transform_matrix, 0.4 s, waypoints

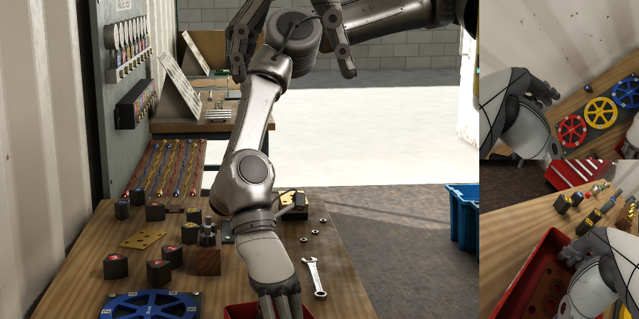R 509 242 872, 0 0 -100, -26 97 0, 103, tips 9 -9 133, 25 111 135, 6 111 136, -11 111 132. L 499 343 1265, 0 0 -100, -100 0 0, 104, tips 9 10 133, 25 -112 135, 6 -113 135, -11 -113 131. Base. Camera 571 1071 1349, -1 -97 -25, -100 2 -2
right matrix: -0.967 -0.256 -0.001 0.509 -0.256 0.967 -0.003 0.242 0.002 -0.002 -1.000 0.872; gripper: 0.103; thumb: 0.009 -0.009 0.133; index: 0.025 0.111 0.135; middle: 0.006 0.111 0.136; ring: -0.011 0.111 0.132
left matrix: 0.002 -1.000 -0.002 0.499 -1.000 -0.002 0.000 0.343 0.000 0.002 -1.000 1.265; gripper: 0.104; thumb: 0.009 0.010 0.133; index: 0.025 -0.112 0.135; middle: 0.006 -0.113 0.135; ring: -0.011 -0.113 0.131
base: 0.000 0.000 0.000

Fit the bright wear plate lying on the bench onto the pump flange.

right matrix: -0.967 -0.256 0.000 0.509 -0.256 0.967 -0.002 0.242 0.001 -0.002 -1.000 0.912; thumb: 0.009 -0.009 0.134
left matrix: 0.002 -1.000 -0.002 0.499 -1.000 -0.002 0.001 0.343 -0.001 0.002 -1.000 1.265
